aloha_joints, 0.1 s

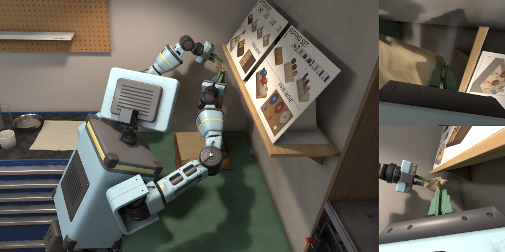R joints 132 1 -72 70 -161 31 68, 663 167 526, 74 64 20, 66 -75 0, 5. L joints 148 28 -70 39 86 -71 79, 741 307 541, 83 -28 -49, 43 -25 87, 8. Torso joints 377. Base. Camera -190 -1099 1241, 40 73 -56, 89 -45 4
[2.586, 0.491, -1.216, 0.680, 1.502, -1.235, 1.375, 0.07, 2.305, 0.018, -1.261, 1.221, -2.808, 0.544, 1.189, 0.04, 0.377, 0.000, 0.000, 0.000]

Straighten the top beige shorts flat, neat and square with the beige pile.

[2.585, 0.495, -1.216, 0.687, 1.501, -1.234, 1.379, 0.04, 2.302, 0.017, -1.260, 1.221, -2.814, 0.544, 1.190, 0.00, 0.377, 0.000, 0.000, 0.000]
